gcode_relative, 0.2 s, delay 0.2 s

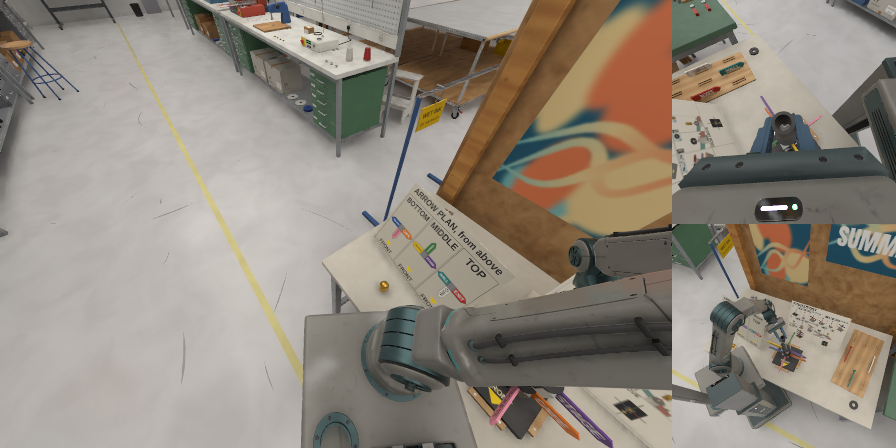R 12 -364 310, -72 -3 -70, -5 100 1, 28. Base. Camera -3 146 833, 61 -3 -80, -6 -100 0

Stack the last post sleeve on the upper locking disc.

G91 G1 X-0.4 Y0.4 Z-18.4 A0.0 B0.0 C0.0 S1.4
